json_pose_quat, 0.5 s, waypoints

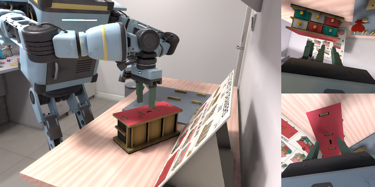R 566 -17 148, 3 0 -100, -98 18 -4, 57. L 462 92 159, 86 -18 -48, 20 98 0, 22. Base. Camera 1037 -539 426, -65 68 -33, 72 70 3
{"right": {"position": [0.566, -0.017, 0.148], "rotation": [0.012, -0.640, 0.768, -0.013], "gripper": 0.057}, "left": {"position": [0.462, 0.092, 0.159], "rotation": [0.509, 0.088, 0.855, -0.051], "gripper": 0.022}, "base": [0.000, 0.000, 0.000]}

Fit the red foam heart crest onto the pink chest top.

{"right": {"position": [0.543, -0.132, 0.139], "rotation": [0.010, -0.640, 0.768, -0.011]}, "left": {"position": [0.485, 0.124, 0.166], "rotation": [0.314, 0.294, 0.897, -0.099]}}
